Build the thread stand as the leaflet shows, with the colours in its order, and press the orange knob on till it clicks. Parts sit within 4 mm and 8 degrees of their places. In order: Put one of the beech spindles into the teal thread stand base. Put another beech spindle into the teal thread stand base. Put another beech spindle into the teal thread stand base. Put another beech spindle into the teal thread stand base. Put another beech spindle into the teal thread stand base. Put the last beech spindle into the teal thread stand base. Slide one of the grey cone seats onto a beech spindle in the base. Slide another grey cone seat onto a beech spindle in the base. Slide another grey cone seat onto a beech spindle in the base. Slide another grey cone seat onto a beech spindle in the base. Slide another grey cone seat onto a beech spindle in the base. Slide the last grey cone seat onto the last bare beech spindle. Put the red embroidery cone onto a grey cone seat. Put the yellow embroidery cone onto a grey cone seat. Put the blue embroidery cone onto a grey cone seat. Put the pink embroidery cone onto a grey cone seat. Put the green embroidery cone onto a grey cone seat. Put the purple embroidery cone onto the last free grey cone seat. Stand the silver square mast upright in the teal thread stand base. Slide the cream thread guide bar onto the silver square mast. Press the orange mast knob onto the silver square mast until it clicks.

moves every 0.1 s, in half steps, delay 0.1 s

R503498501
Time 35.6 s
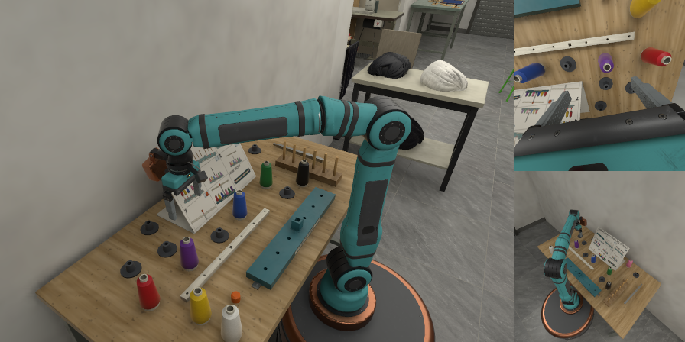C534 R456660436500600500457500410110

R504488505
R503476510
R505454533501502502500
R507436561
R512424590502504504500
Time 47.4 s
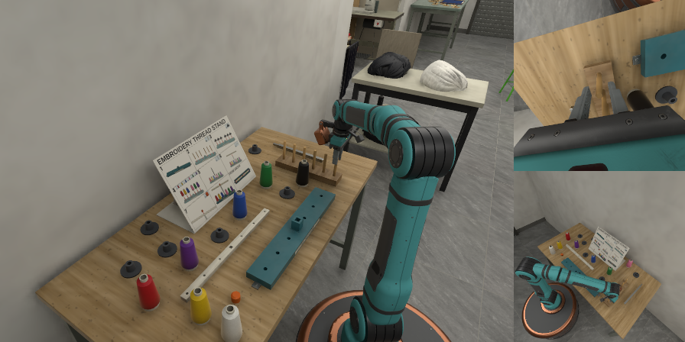C534 R590693551500600500448500414032

hold
R501498497502500499468
hold
hold
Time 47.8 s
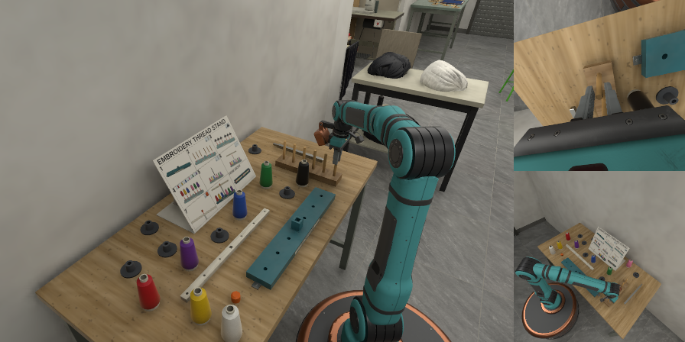C534 R590694551500600500448500414011

hold
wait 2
R502484499
R502470499
R501452497
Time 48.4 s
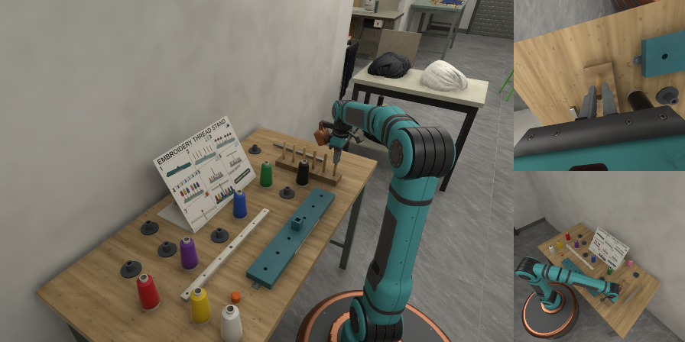C534 R590693551500600501448501414011

R497444490
R484442470
R469446446
R454454416
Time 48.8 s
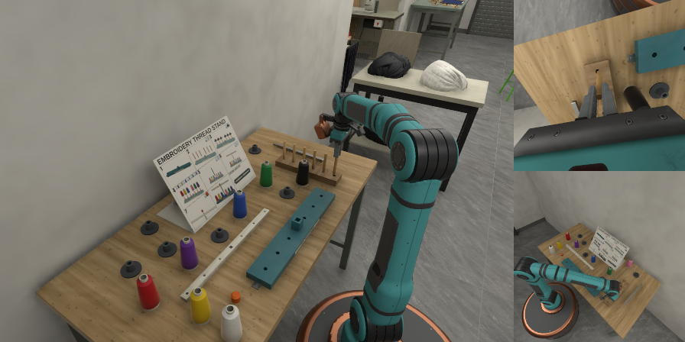C534 R589684548500600501448501414011

R441462395
R435468385
R432474380
R432478380
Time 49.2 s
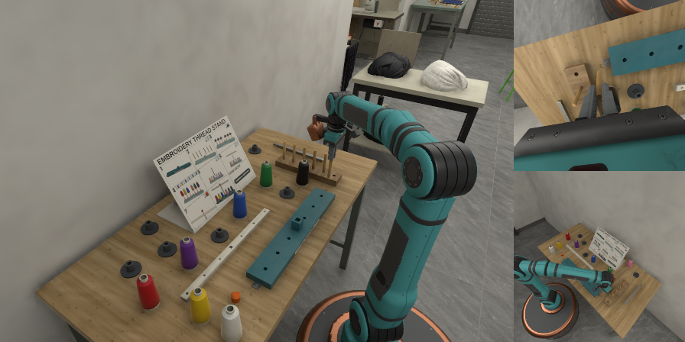C534 R580678534501600501448501414011

R432480380
R432482380
R432484380
R431488378
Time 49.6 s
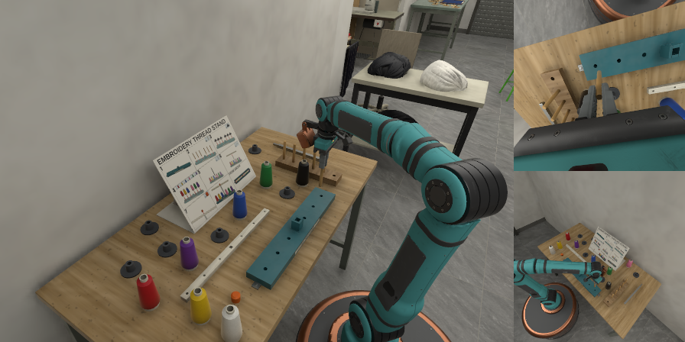C534 R568675514501600501448501414011

R431490378
R431494378
R431498378
R431502378
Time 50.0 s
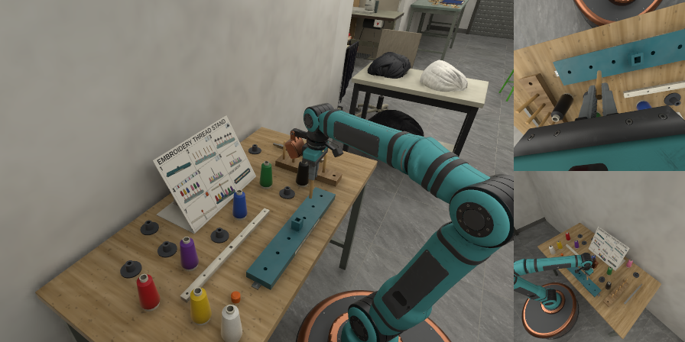C534 R555673490501600501448502414011

R432504380
R430508381
R430510381
R432514380
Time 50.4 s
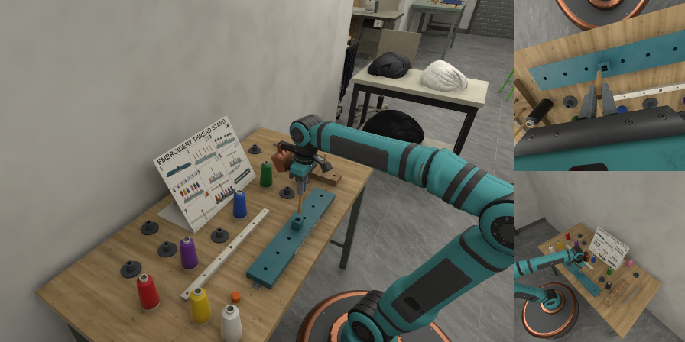C534 R543674470501600502448502414011

R432514380
R432516380
R430518381
R430520381
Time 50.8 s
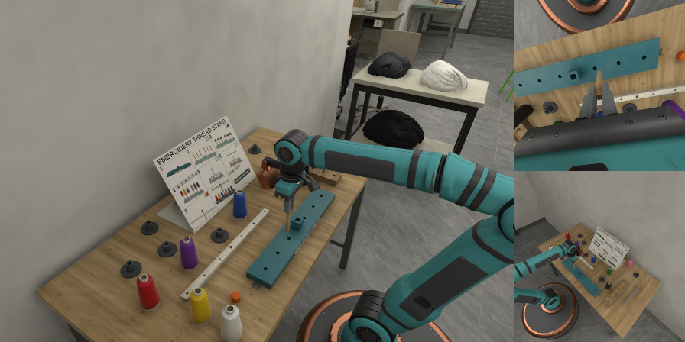C534 R533677452501600502448502414011

R432520384
R437524393
R446526407
R459530429
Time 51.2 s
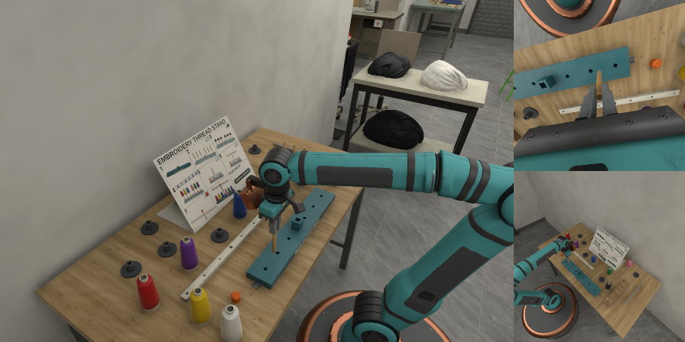C534 R520681431501600502448502414011

R473530451
R486526473
R493518488
hold
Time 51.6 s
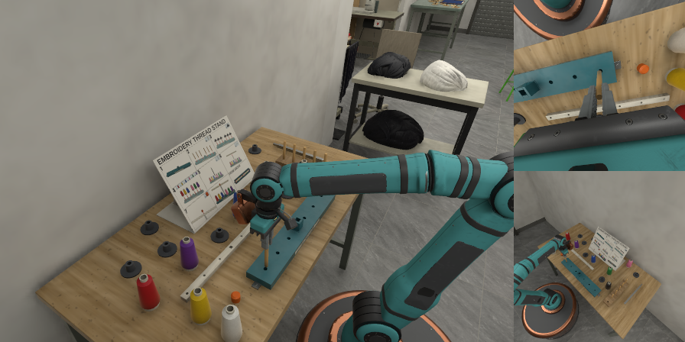C534 R515686423500600501448501414011

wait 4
R503498501
hold
hold
R503498501
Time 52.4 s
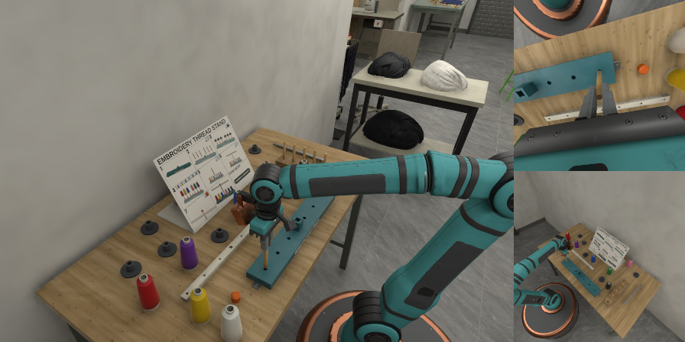C534 R515687422500600501448501414011

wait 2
R502500499
R502504499
R502508499
R502510499
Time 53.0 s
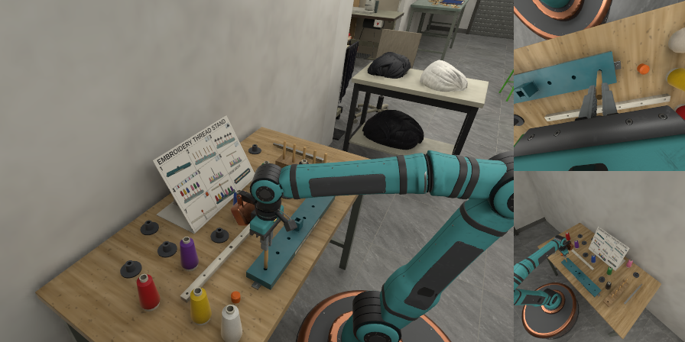C534 R515687423500600501448501414011

R502510499
R502512499
R502512499
R502512499
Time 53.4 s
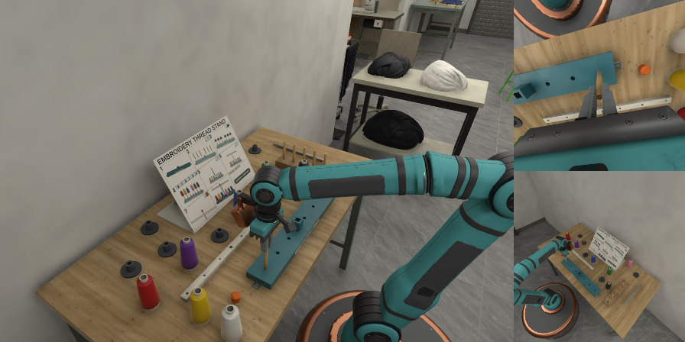C534 R515689423500600500448500414011

R502512499
R502512499
R502512499
R502510499
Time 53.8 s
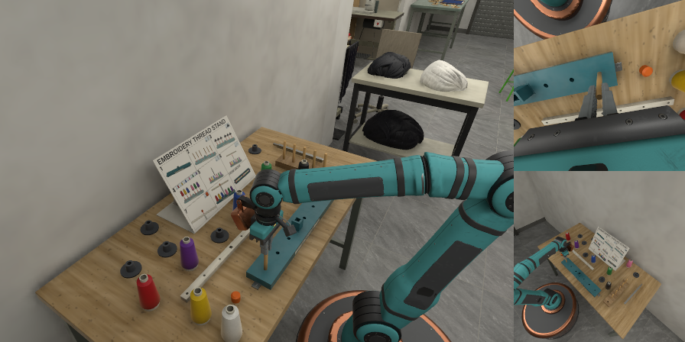C534 R515691423500600501448501414011

R503508501500500500515
hold
hold
R502500499
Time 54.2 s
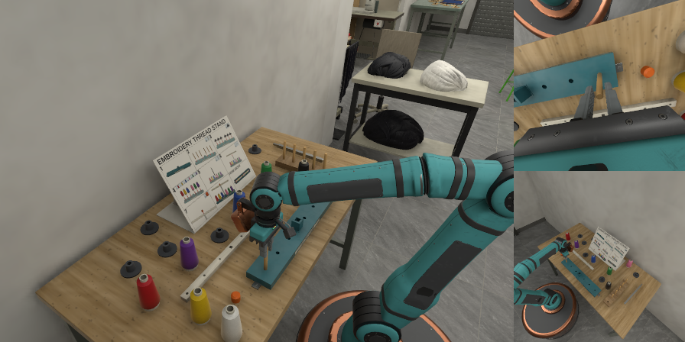C534 R515694423500600501448501414026

hold
hold
hold
hold
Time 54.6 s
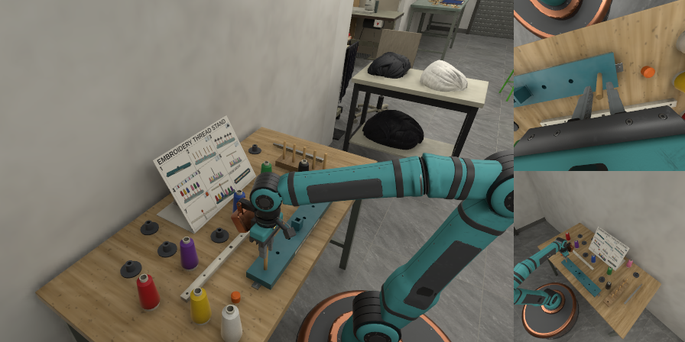C534 R515694423500600501448501414026

hold
hold
hold
hold
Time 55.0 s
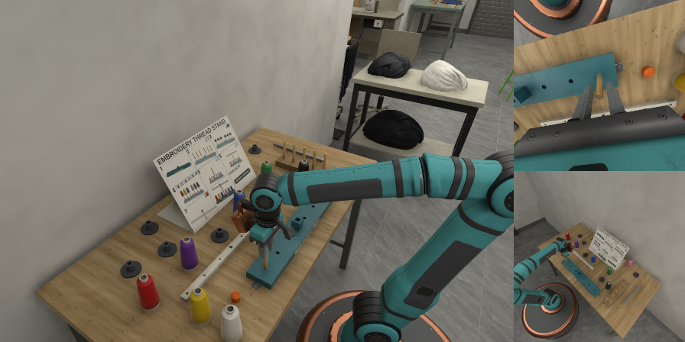C534 R515694423500600501448501414026

hold
hold
hold
R502482499
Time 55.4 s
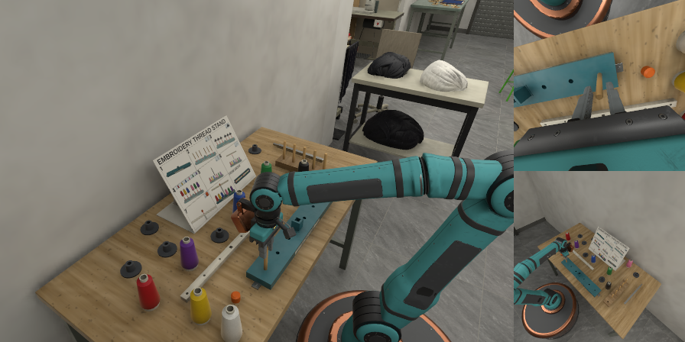C534 R515694423500600501448501414026

R502468499
R504448502
R506440510
R518440534
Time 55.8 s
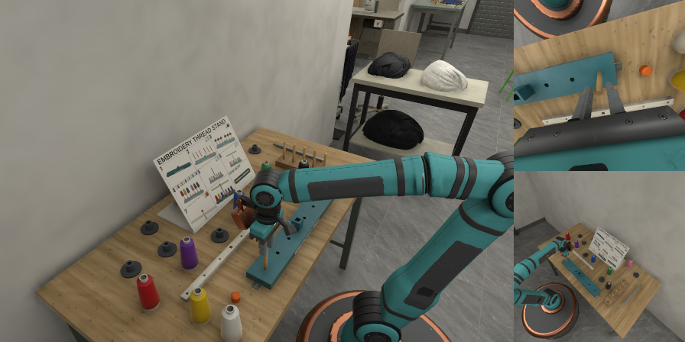C534 R515690423500600501448501414026

R530450561
R545466590
R554478608
R560488618
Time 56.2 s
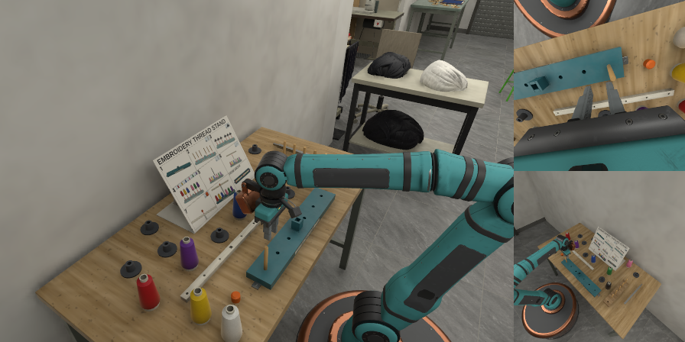C534 R519681431500600500448500414026

R562494621500500500503
R560498622
R561500622
R561500622
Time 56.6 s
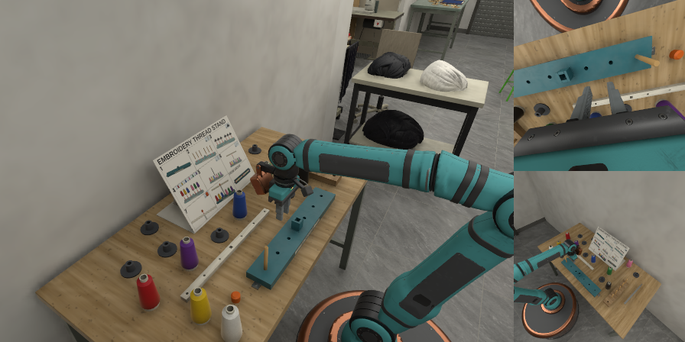C534 R528680449500600499448499414029

R562500624
R562500624
R562500624502500499503
R562500624
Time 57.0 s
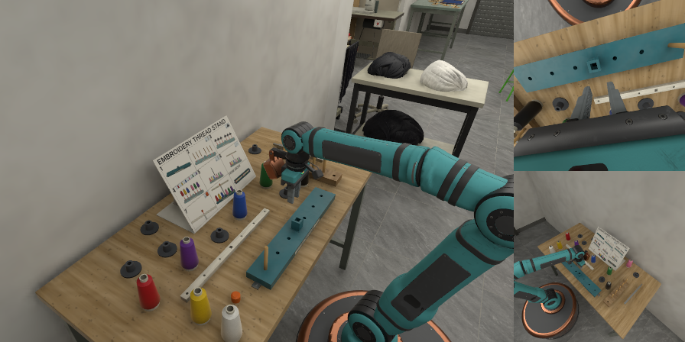C534 R539680473499600499448499414029

R562500624
R562500624
R562498624
R561498622
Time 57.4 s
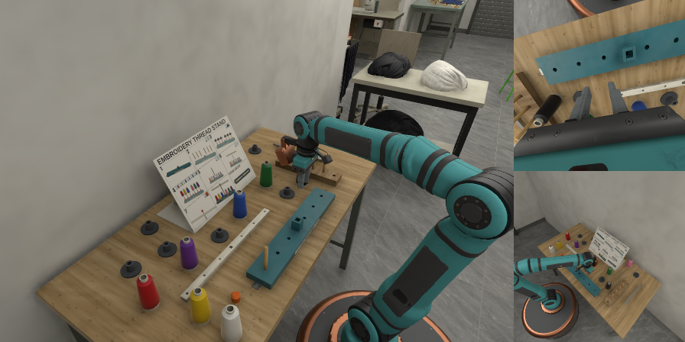C534 R549680494499600499448499415032

R562496624
R561496622
R560496625
R559496623
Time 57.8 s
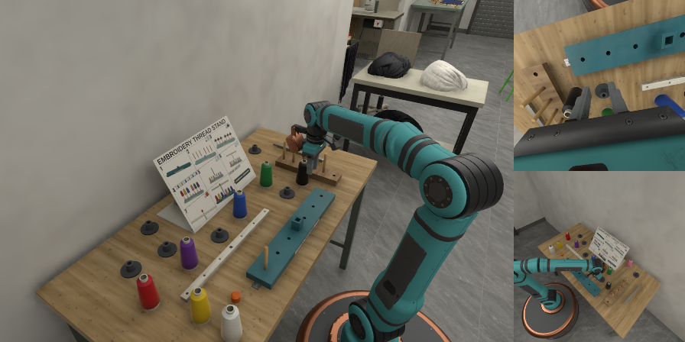C534 R559679515499600499448499414032

R559494623
R560494621
R558492619
R554498608
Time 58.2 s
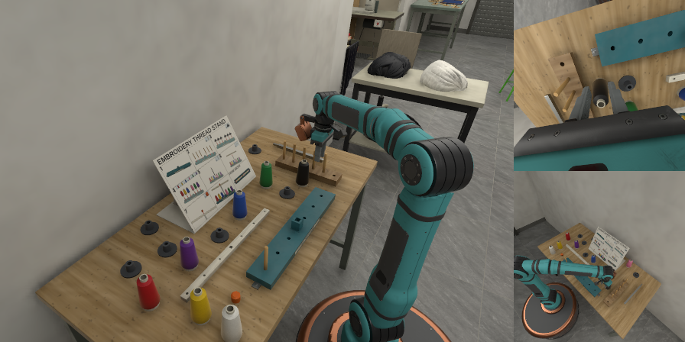C534 R569678536500600499448499414032

R547502596
R534512571
R525516548
R513516525
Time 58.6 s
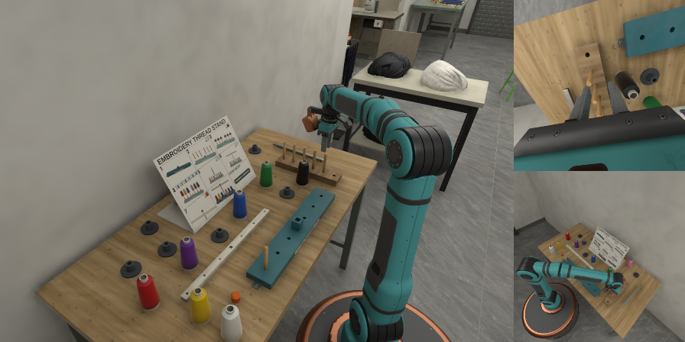C534 R577679552500600499448499415032

R508512509
hold
hold
hold
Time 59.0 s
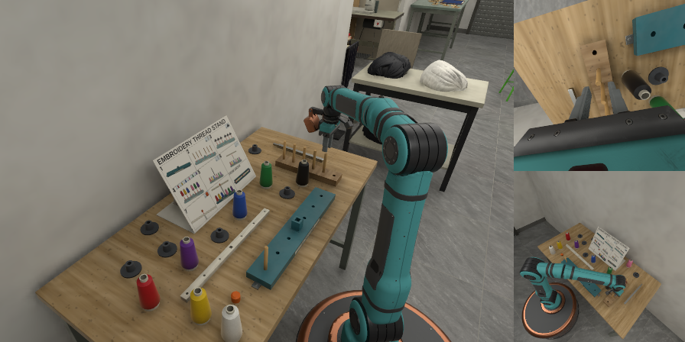C534 R579682557500600500448500414032

hold
hold
hold
R500496496
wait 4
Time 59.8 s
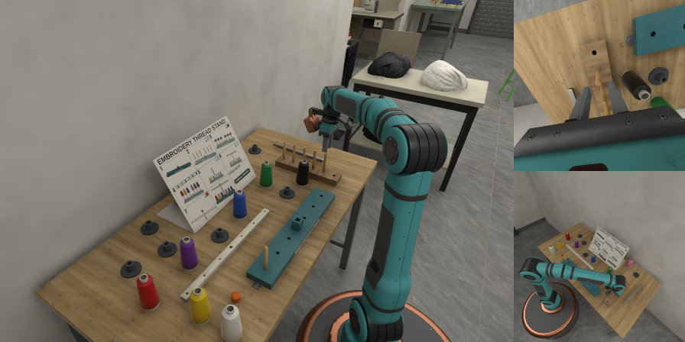C534 R579682557500600500448500414032

R502512499501500502500
R503528501
R503548501
R502556499
R502550499
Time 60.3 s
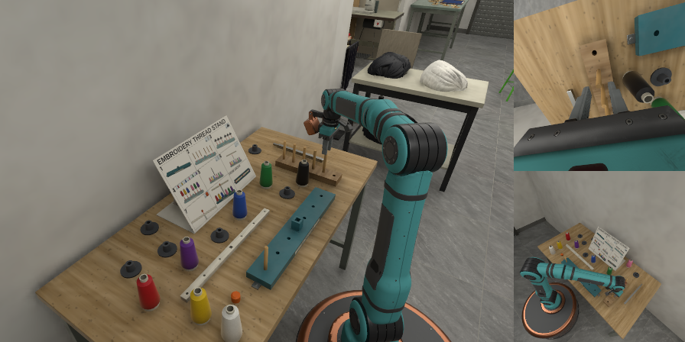C534 R579686557499600500448500414032

R501534497
R501516497
hold
hold
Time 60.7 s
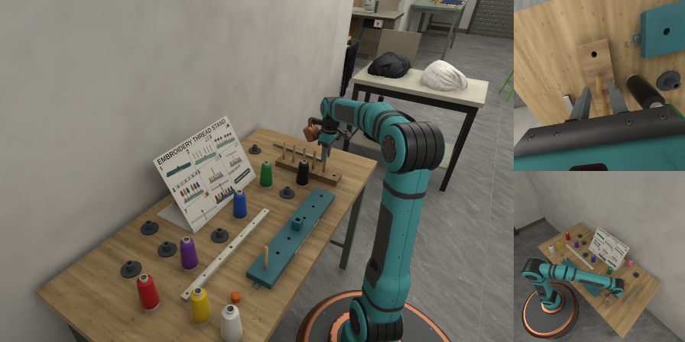C534 R579693557499600500448500414032

R502498499502500499468
hold
hold
R501496497
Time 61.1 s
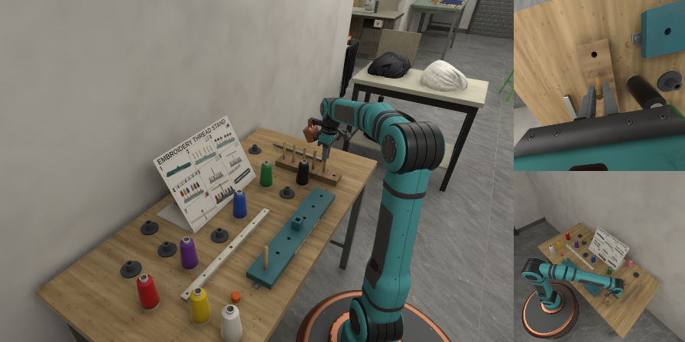C534 R579694557500600500448500414011

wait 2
R501484497
R501468497
R500450496
R497442490
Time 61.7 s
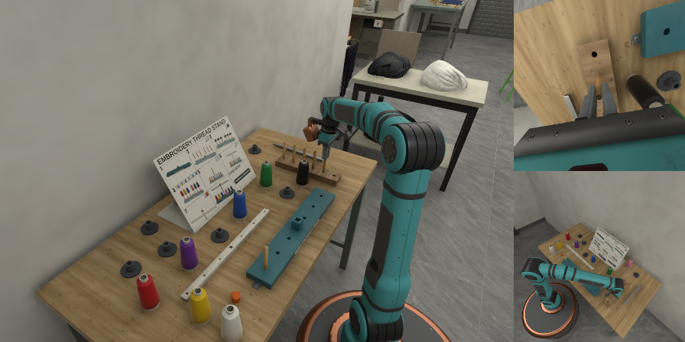C534 R579693557500600501448500414011

R483446468
R467454443
R448470410
R436480391
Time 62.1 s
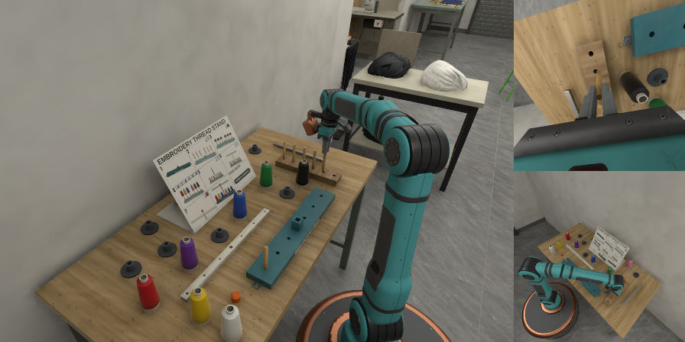C534 R577683553500600501448501415011

R431492378
R430496377
R429500375
R427500376
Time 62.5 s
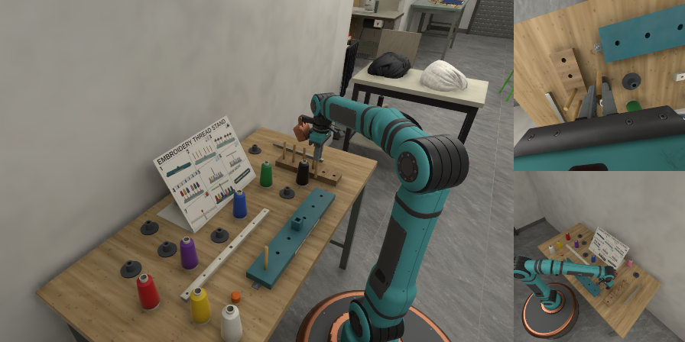C534 R565681534500600501448501414011

R429500375
R430500374
R432500373
R434500372
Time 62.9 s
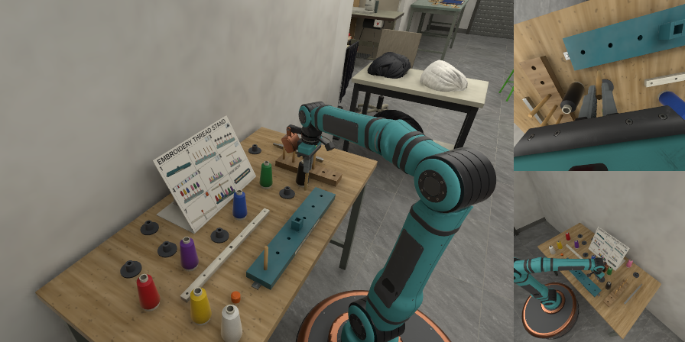C534 R553681513500600501448501414011

R436500372
R440500370
R443498368
R447498366
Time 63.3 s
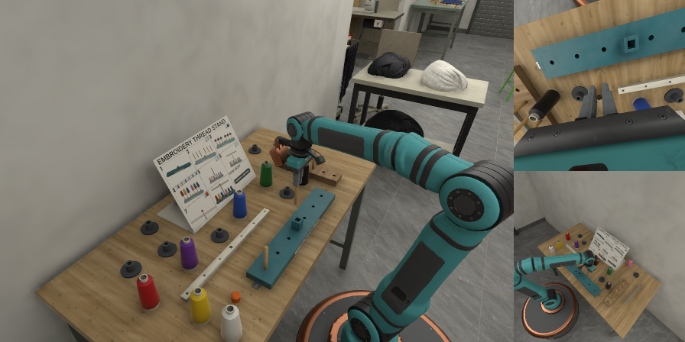C534 R542682491500600501448501414011

R451498366
R456498365
R459498363
R462498364
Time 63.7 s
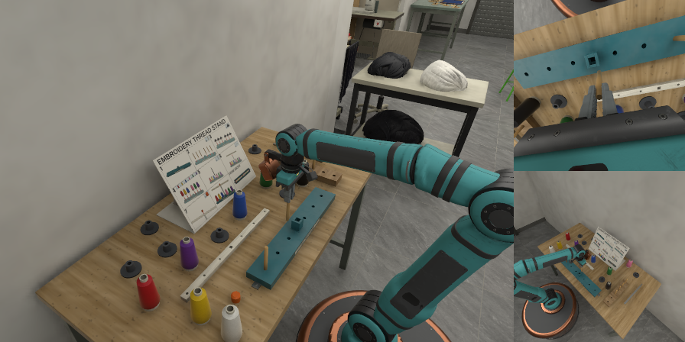C534 R533682469500600501448501414011

R467504373
R472508388
R479516415
R485520441
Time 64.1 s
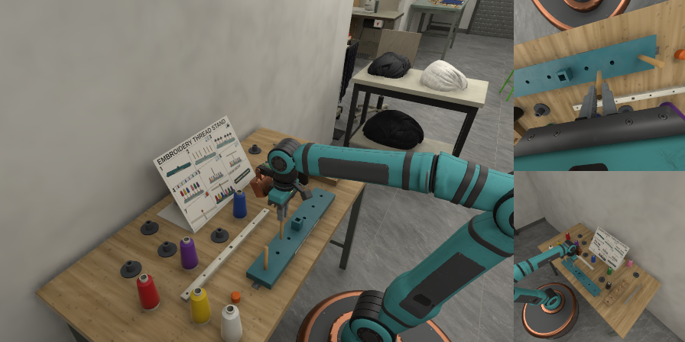C534 R527683447500600502448501414011

R492520467
R496516486
R500508496
hold
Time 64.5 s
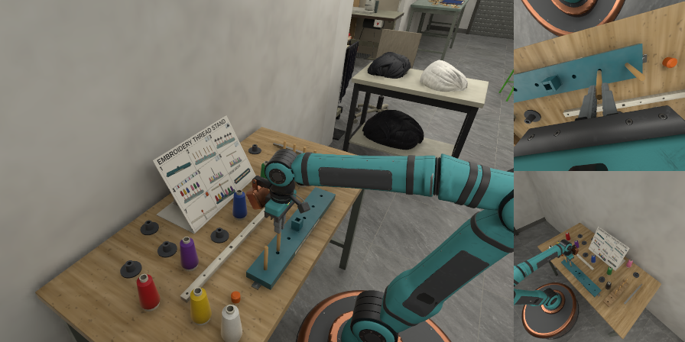C534 R525686439500600501448501414011

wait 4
R503500501
hold
hold
hold
